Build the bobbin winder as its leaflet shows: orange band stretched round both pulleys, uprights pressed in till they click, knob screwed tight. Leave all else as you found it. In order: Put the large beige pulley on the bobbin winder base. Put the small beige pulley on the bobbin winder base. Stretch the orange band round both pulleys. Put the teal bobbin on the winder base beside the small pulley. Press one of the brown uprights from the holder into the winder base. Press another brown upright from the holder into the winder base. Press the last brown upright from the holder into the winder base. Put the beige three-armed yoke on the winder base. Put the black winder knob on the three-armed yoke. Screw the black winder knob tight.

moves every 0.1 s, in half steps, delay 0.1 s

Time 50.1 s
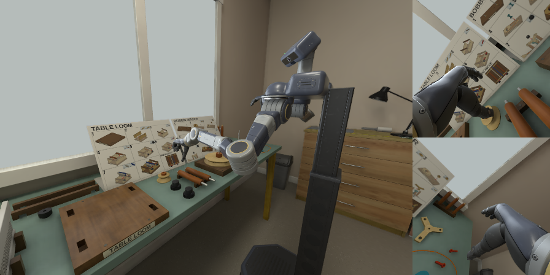C513 R615506607488590541434462565096t515488623i521606624m504606625r487607622l472604602e696520553 L458575465464592518557537427083t515502624i524404625m506404625r490460566l478461560e532542370

L433532447521476450500
L439532451523478450500
L445536458525480449500
L453538463524482452500
L467534471520486459500
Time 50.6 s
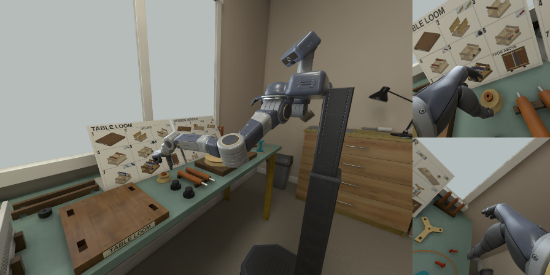C513 R615506607488590541434462565096t515488623i521606624m504606625r487607622l472604602e696520553 L441585452504594533585515449083t515502624i524404625m506404625r490460566l478461560e524539376

L478526480516490471500
L490514489508496487500
hold
hold
hold
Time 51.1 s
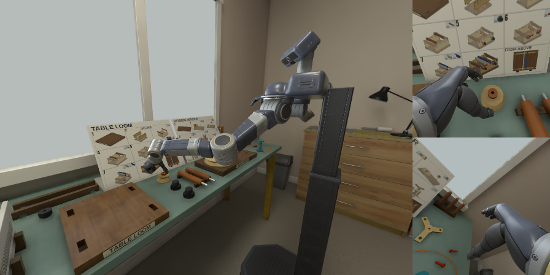C513 R615506607488590541434462565096t515488623i521606624m504606625r487607622l472604602e696520553 L436591448522586545590500456083t515502624i524404625m506404625r490460566l478461560e520540384

hold
Lt500501500i499498500m500508499
Lt500505500i496495500m499531490
Lt500508499i493492499m499544472
Lt500508499i493493499m500540459
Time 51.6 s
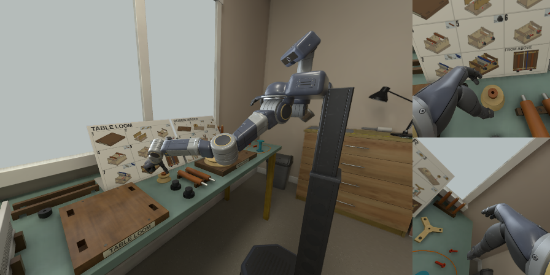C513 R615506607488590541434462565096t515488623i521606624m504606625r487607622l472604602e696520553 L436591448522587545590500456078t515505624i521400625m505425620r490460566l478461560e520540384

Li495496499m501522464
Lt500503499
Lt500501500
Lm500500495
L502500499t500490501i500505501
L503504503i500510502
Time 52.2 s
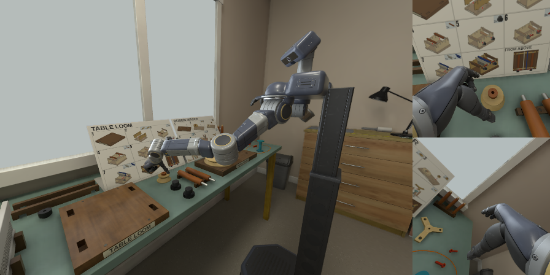C513 R615506607488590541434462565096t515488623i521606624m504606625r487607622l472604602e696520553 L436591448522587545590500456072t515512623i515394624m506456577r490460566l478461560e520540384

L506510506499500498500t500493501i500507501
L507516508t500494501i500507501m500500499l501500499
L507520508t500499500i500501500l501500500
L508524512
L510528516
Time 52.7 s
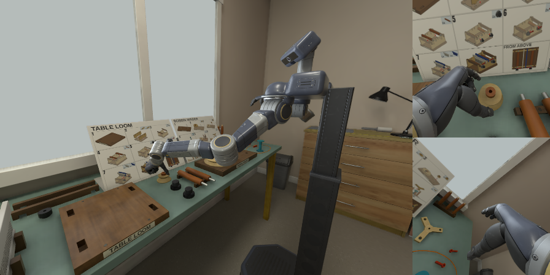C513 R615506607488590541434462565096t515488623i521606624m504606625r487607622l472604602e696520553 L437594450523587545590499456055t515500625i515405626m506456574r490460566l479461559e520542385

L510528516e501510508
L508526512e501508508
L508520510e501508508
L507514508t500494500i500505500
L506510504
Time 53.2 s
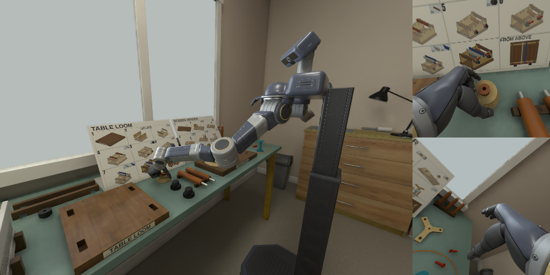C513 R615506607488590541434462565096t515488623i521606624m504606625r487607622l472604602e696520553 L439602454522587545590499456057t515502624i515404625m506456574r490460566l479461559e520545388

L503504501t500494500
Lt500494500i500504500
Lt500494500i500505500
Lt500495500
Lt500495500i500505500
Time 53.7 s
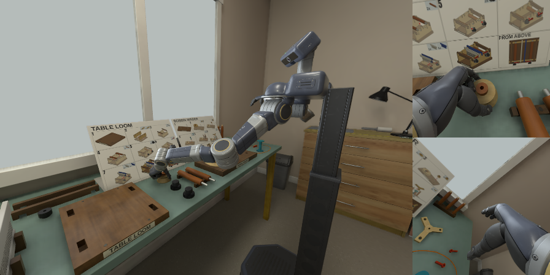C513 R615506607488590541434462565096t515488623i521606624m504606625r487607622l472604602e696520553 L439603455522587545590499456044t515493624i515412625m506456574r490460566l479461559e520546388

Lt500496500i500505500
Lt500496500i500505500
Lt500501500i499500500
Lt500497500i500504500
Lt500492500i500508500m500500497r500500497l500500498
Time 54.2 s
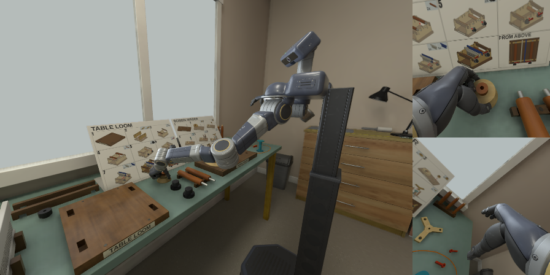C513 R615506607488590541434462565096t515488623i521606624m504606625r487607622l472604602e696520553 L439603455522587545590499456038t515489624i515416625m506456574r490460566l479461559e520546388

Lt500488499i501511499
Lt501489499m500500497r500500497l501500497
Lt501488499i501512499m501500497r500500497l501499497
Lm501500497
Lm500500497r500500497l500500498
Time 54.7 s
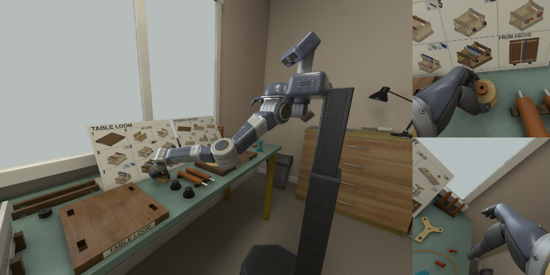C513 R615506607488590541434462565096t515488623i521606624m504606625r487607622l472604602e696520553 L439603455522587545590499456034t515486624i515419625m506456570r490460562l479460556e521546388

L502494499m500500497r500500497l500500498
L502480499
L501466497m500500497r500499497l500499498
L502456499
L504446499m500500497l500499498
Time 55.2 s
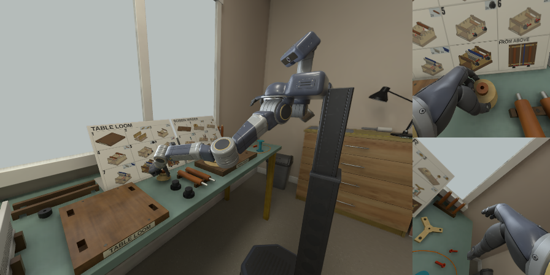C513 R615506607488590541434462565096t515488623i521606624m504606625r487607622l472604602e696520553 L439599455522587545590499456034t515487624i515419625m506456565r490460558l478460553e520544387

L504422499e494464477
L508404504502500499500m500499498r500499499l500499499e493454473
L529402522e498454469
L552412541e502460470
L570426556500500500500r499498499e504464473
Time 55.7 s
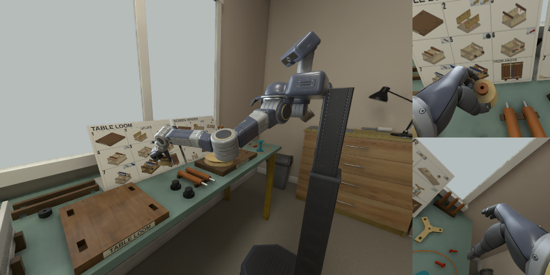C513 R615506607488590541434462565096t515488623i521606624m504606625r487607622l472604602e696520553 L442578457522586545590500456035t515487624i515419625m506455562r490459556l478458551e520535379

L579438564e502468480
L585448568e496468489
L587454569e492470496
L591458572e486468507
R501498497 L591464572
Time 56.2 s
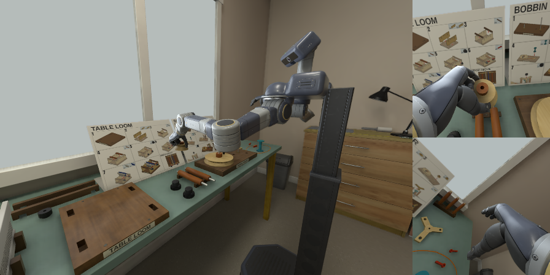C513 R615507607488590541434462565096t515488623i521606624m504606625r487607622l472604602e696520553 L463562475522587545590500457035t515487624i515419625m506455562r490457556l478458551e519525374

L591468572
L591470572e472478535
L591472572e468478547
L591474574e465484563
L591478574e464484574
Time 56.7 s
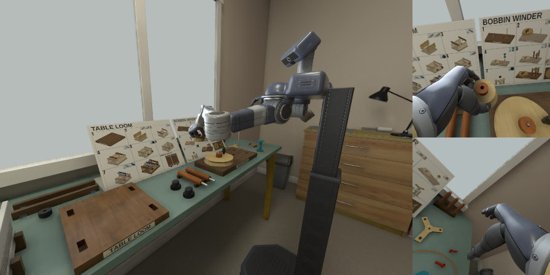C513 R615506607488590541434462565096t515488623i521606624m504606625r487607622l472604602e696520553 L491553497522587545590500456035t515487624i515419625m506455562r490457556l478458551e513518382

L592480572e467488581
L592482572e470488591
L593482574e474488602
L593484574e482488614
L593486574e491484620
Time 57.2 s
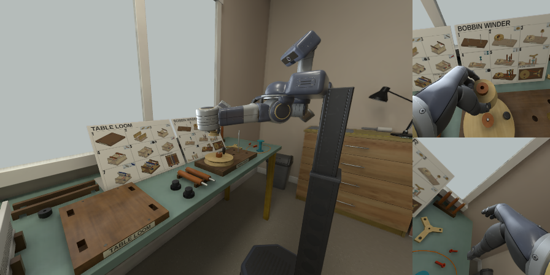C513 R615507607488590541434462565096t515488623i521606624m504606625r487607622l472604602e696520553 L517548519522587545590500456035t515487624i515419625m506455562r490457556l478458551e504514407

L591486572e501480620
L591488572e515486624
L593488574e525490621
L594492571e537486619
L592494572e548486615
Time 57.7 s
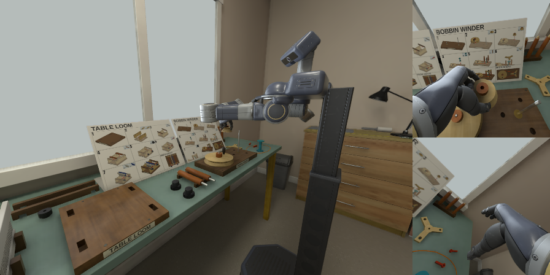C513 R615507607488590541434462565096t515488623i521606624m504606625r487607622l472604602e696520553 L542545540522587545590499456035t515487624i515419625m506455562r490457556l478458551e506510440

L592496570e559494609
L587496567e563494597
L577498558e562494580
L557500542
L536500526
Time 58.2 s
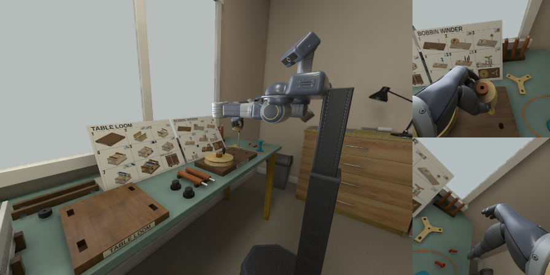C513 R615507608488590541435462565096t515488623i521606624m504606625r487607622l472604602e696520553 L566544559522587545590499456035t515487624i515419625m506455562r490457556l478458551e521507468

L516498509
L504498499
hold
hold
hold
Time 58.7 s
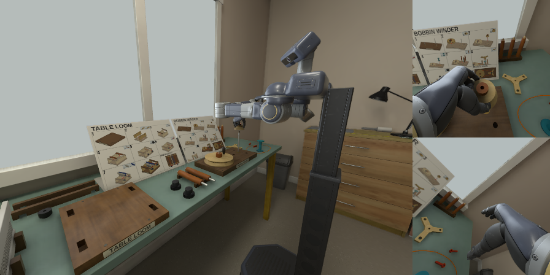C513 R615506607488590541434462565096t515488623i521606624m504606625r487607622l472604602e696520553 L569545562522586545590499456035t515487624i515419625m506455562r490457556l478458551e526508473

hold
L499498496
hold
hold
L501500496
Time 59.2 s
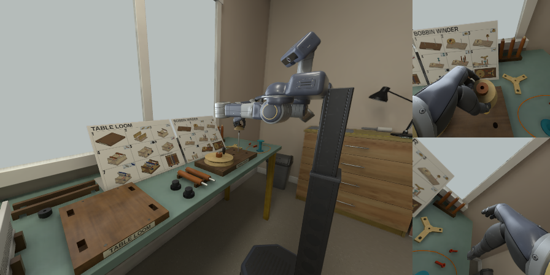C513 R615507607488590541434462565096t515488623i521606624m504606625r487607622l472604602e696520553 L569545562522586545590499456035t515487624i515419625m506455562r490457556l478458551e525508473

L501506496504500499500
L501512496506500498500
L499512496
L499510496
L499508496
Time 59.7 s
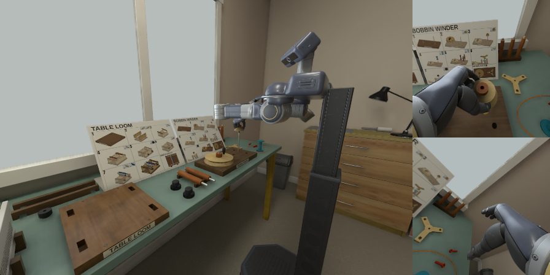C513 R615507607488590541434462565096t515488623i521606624m504606625r487607622l472604602e696520553 L569547562523585547590500456035t515487624i515419625m506455562r490457556l478458551e525510472

L501508496
L499504496
hold
hold
hold
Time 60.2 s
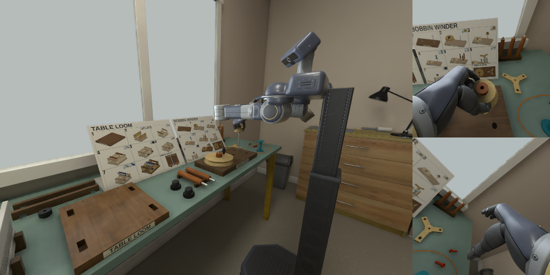C513 R615507608488590541435462565096t515488623i521606624m504606625r487607622l472604602e696520553 L569549562523585547590500456035t515487624i515419625m506455562r490457556l478458551e525511472

hold
L499516496e500502500
L499536496e499514498
L499548496e502522499
L499552496
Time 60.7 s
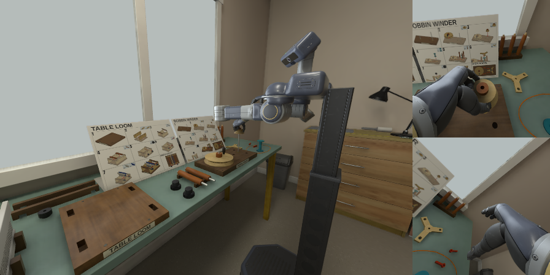C513 R615506607488590541435462565096t515488623i521606624m504606625r487607622l472604602e696520553 L569554562523585547590500456035t516487624i515419625m506455562r490457556l478458551e525513471

L499554496
L498554494
L498554494e503528497
L499556496e506524500
L499554496e506526498
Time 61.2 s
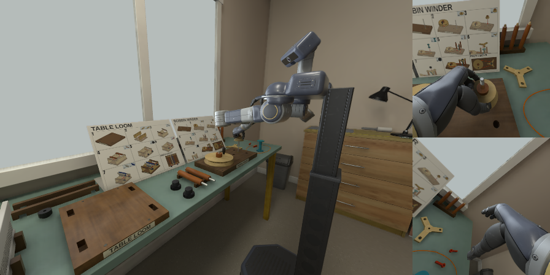C513 R615507607488590541434462565096t515488623i521606624m504606625r487607622l472604602e696520553 L569568562523585547590500456035t516487624i515419625m506455562r490457556l478458551e525521471

L498554494e508528499
L499556496e508526499
L499554496e510530499
L498552494e510528499
L498550494e510524499
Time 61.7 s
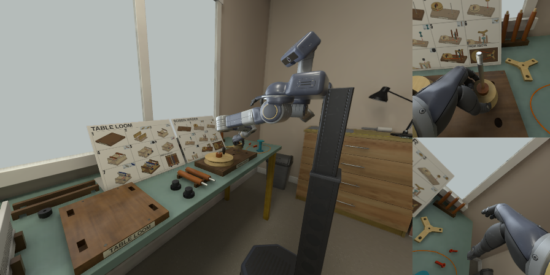C513 R615507607488590541434462565096t515488623i521606624m504606625r487607622l472604602e696520553 L569585562523585547590500456035t516487624i515419625m506455562r490457556l478458551e527528470

L499538496t499488498e508518499
L499524496e506512500
L498518494e504510501
L498514494
hold
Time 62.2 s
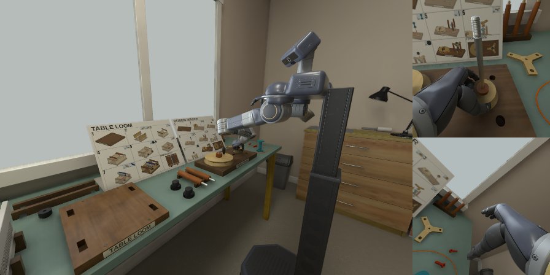C513 R615507607488590541434462565096t515488623i521606624m504606625r487607622l472604602e696520553 L569594562523585547590500456035t515487624i515419625m506455562r490457556l478458551e529533470

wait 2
L499498496t499494500i500505500
L499496496t499500500i500501500
Lt500501500i500499500
Lt500502500i500497500
Lt500503500i500496500
Lt500508500i500492500m500501503r500501502l500501501
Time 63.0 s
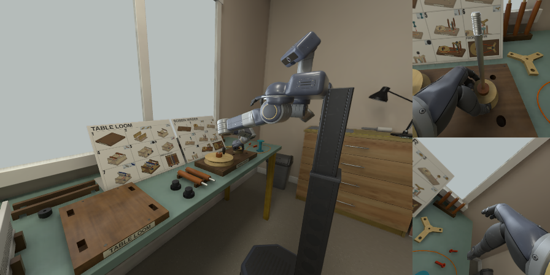C513 R615507607488590541434462565096t515488623i521606624m504606625r487607622l472604602e696520553 L568595562523585547590500456038t515489624i515418625m506455562r490457556l478458551e529533470

Lt500515500i500488500m500501506r501503503l500500503
Lt500511500m500500507r500501505l500501504
Lm500500506r500501503l501503504
L501494496t500500501m500500506r500499505l501502505
L495480485t500499500r500501505
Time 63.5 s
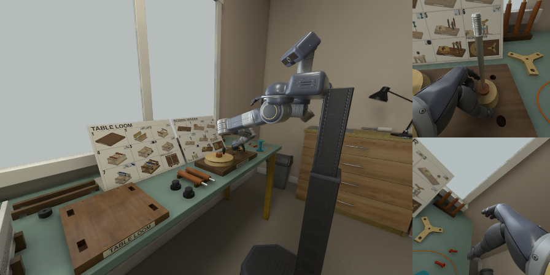C513 R615507607488590541434462565096t515488623i521606624m504606625r487607622l472604602e696520553 L568594562523585547590500456057t515503624i515405625m506456569r490459560l478459554e529533470

L489462474r500501505
L484448467r500500502l500500502e470474481
L483440463r500500501e471466483
L481434464498496507500e475462488
L478430461496494514500e484458497
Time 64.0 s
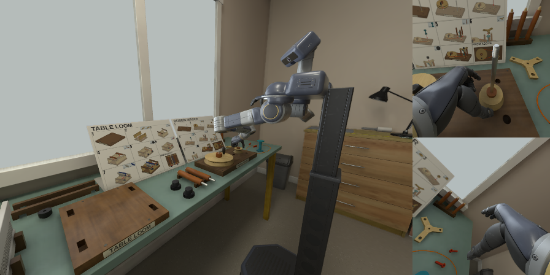C513 R615506607488590541434462565096t515488623i521606624m504606625r487607622l472604602e696520553 L565584555523585547590500457057t515502624i515405625m506456574r490459566l478461559e523528466

L471422453493490523500m500500501e487452500
L461416443493486528500e487444498
L454422433493486530500e482442489
L445430426495486527500e474448475
L439436422496488520500e469458458
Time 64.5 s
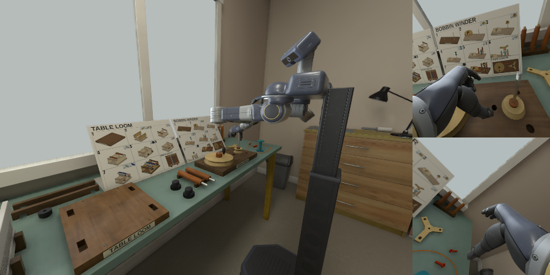C513 R615507608488590541434462565096t515488623i521606624m504606625r487607622l472604602e696520553 L555563542499590544592518465057t515502624i515404625m506456574r490460566l478461560e518514464

Re500500500 L437442420496490512500e463462441
L433450417494490508500e460462427
L433456415494490506500e463466418
L432460413494490506500e469468409
L432462413494490506500e475470403
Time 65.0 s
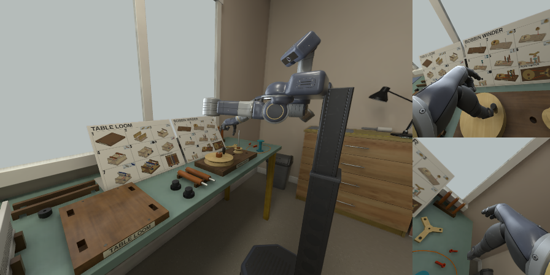C513 R615507607488590541434462565096t515488623i521606624m504606625r487607622l472604602e696520553 L536548519484591539592528473057t515502624i515404625m506456574r490460566l478461560e508503446

L432466413494490508500e478474393
L431472412494492508500e491478387
L429476412492492507500e501478381
L429476412492490507500e511478378
L429480410492490507500e520496375
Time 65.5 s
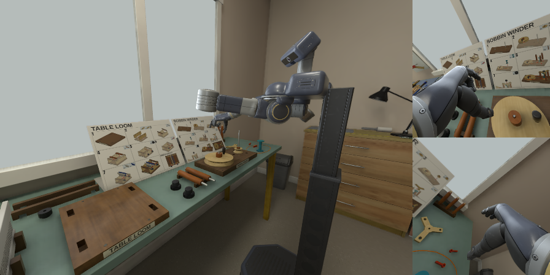C513 R615507607488590541434462565096t515488623i521606624m504606625r487607622l472604602e696520553 L519540498476591533592532479057t515502624i515405625m506456574r490460566l478461560e504496415

L429482410491490505500e531510375
L429486410491490503500e543510379
L429488412491490505500e550516388
L431492416492490507500
L437496420494492506500
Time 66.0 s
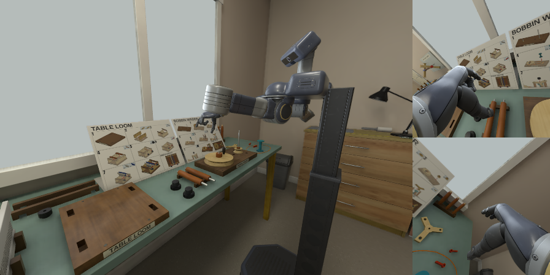C513 R615506607488590541434462565096t515488623i521606624m504606625r487607622l472604602e696520553 L496535471468592521592536485057t515502624i515404625m506456574r490460566l478461560e514497381

L453500438496494506500e547510441
L469502458498494507500e531502466
L485500480
hold
hold
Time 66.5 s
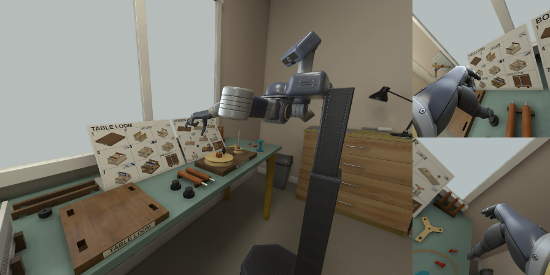C513 R615506607488590541434462565096t515488623i521606624m504606625r487607622l472604602e696520553 L484534456462591516591540489057t515502624i515404625m506456574r490460566l478461560e525500366

hold
hold
hold
L503500497
hold
hold
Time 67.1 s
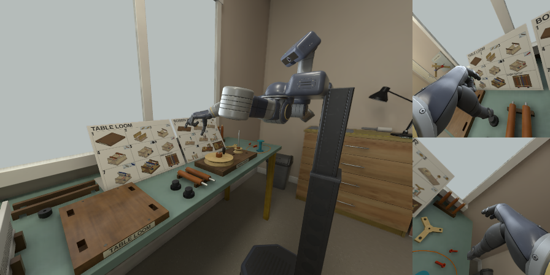C513 R615506607488590541434462565096t515488623i521606624m504606625r487607622l472604602e696520553 L484534456462591516591540489057t515502624i515404625m506456574r490460566l478461560e525500366

hold
Rm500499500
Ri498500500m500485500r500492501l500499501
Ri496500500m500453485r500462496l502480507
Ri495500500m501445465r502437471l505448498
Rm502458453r502446450l507437471
Ri498500500m502482464r502473451l505458452
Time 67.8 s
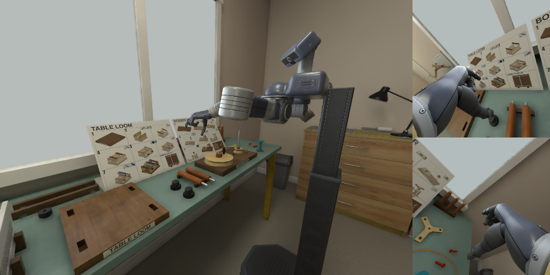C513 R615506607488590541434462565081t515488623i517606624m504561611r487567616l474580609e696520553 L484534456462591516591540489057t515502624i515404625m506456574r490460566l478461560e525500366

Rr501495473l502487461
Rl500501482
Rr500501497
R509500507500502500500t500508501i500492501l501500498
R519502523498504501500t500512501i500489501
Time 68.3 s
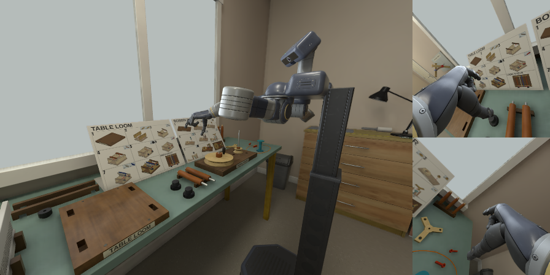C513 R615506607488590541434462565072t515488623i516605624m506544575r490540567l478539561e696520553 L484534456462591516591540489057t515502624i515404625m506456574r490460566l478461560e525500366

R532512544497510503500t500513501i500488501
R544526561497514503500t500511497i499487491
R552542571499518503500t500511491i500486486e504526488
R552556571503520503500t501513483i501488484e506538481
R549568568507520502500t500509485i501490490e501552478
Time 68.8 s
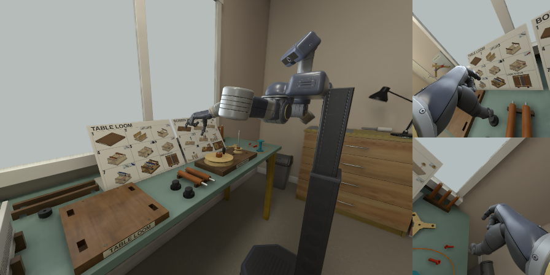C513 R624512621491591540443462573042t515507621i515583618m506543575r490540566l479539560e697524551 L484535456462591516591540489057t515502624i515404625m506456574r490460566l478461560e525500366

R544576561510520503500t500511491i501490496e496560476
R540584556510520503500t501511497i501490499e493560475
R539588552506520504500t501510499i501489500
R535592547504518505500t501509499i500495500
R531596542502518506500i501495500
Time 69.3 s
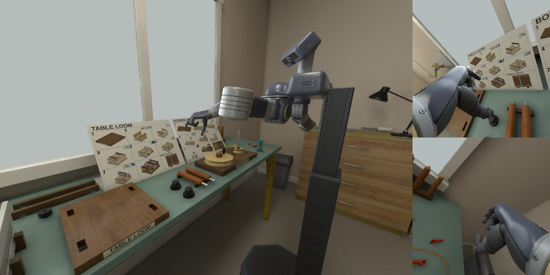C513 R636535639496588547459456580017t517524607i517567608m506543575r490540566l479539560e695540545 L484534456462591516591540489057t515502624i515404625m506456574r490460566l478461560e525500366

R528598537503518508500t500504500
R524600534503518508500t500496500i501496499m500500499e471552476
R523602530496520508500t501505497i502490495m500500497r500500497l500500498e472540486
R521604529487520506500t501502500i500499500m500500499r501500500l500500499e471526502
R517604526475518507500t501507498i501495498m500500499r500500499l500500499e470508519
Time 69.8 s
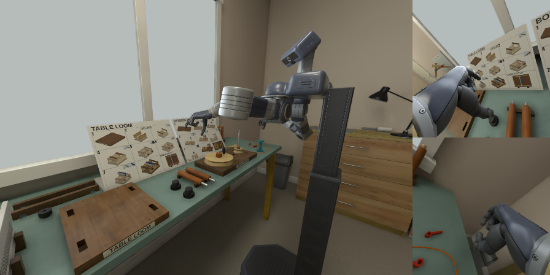C513 R643560649498588548474453585010t517528606i518562608m506543574r490540566l479539560e688555539 L484534456462591516591540489057t515502624i515404625m506456574r490460566l478461560e525500366

R515604525465518508500t500500501i499506502m500500502r500500501l500500501e471488538
R514600523460518505500e469474551 L502500499
R514592521456518502500r500500501
R510574516462516500500
R505554509472512499500
